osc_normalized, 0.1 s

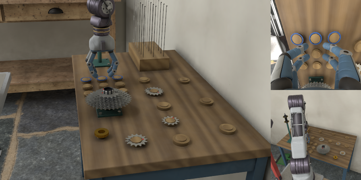R 737 224 50, -1 0 -100, 100 -3 -1, 38, tips 18 -27 146, 18 27 146, -18 27 146, -18 -27 146. Base. Camera 598 -937 519, 20 88 -42, 98 -22 1

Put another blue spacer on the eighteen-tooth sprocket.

[0.003, 0.038, -0.024, 0.000, 0.000, 0.000, 0.32, 0.000, 0.000, 0.000, 0.000, 0.000, 0.000, 0.000, 0.000, 0.000, 0.000, 0.000, 0.000, 0.000, 0.000, 0.000]
